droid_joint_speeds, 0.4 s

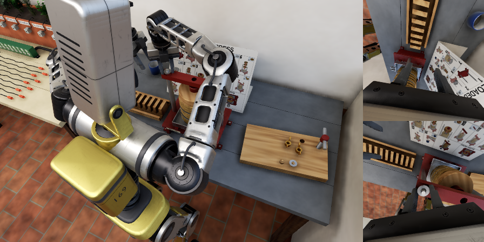R joints 109 -9 -95 68 -69 90 37, 408 122 331, 0 0 -100, 64 -77 0, 29. L joints 65 62 -52 99 96 -94 -47, 452 283 271, 6 -34 -94, 99 17 0, 56. Torso joints 443. Base. Camera -130 -393 999, 44 39 -81, 56 -82 -9

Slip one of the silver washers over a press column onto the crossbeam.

[0.00, 0.00, 0.00, 0.00, 0.00, 0.00, -0.02, 0.62, 0.00, 0.00, 0.00, 0.00, 0.00, 0.00, 0.00, 0.49, 0.000, 0.000, 0.000, 0.000]
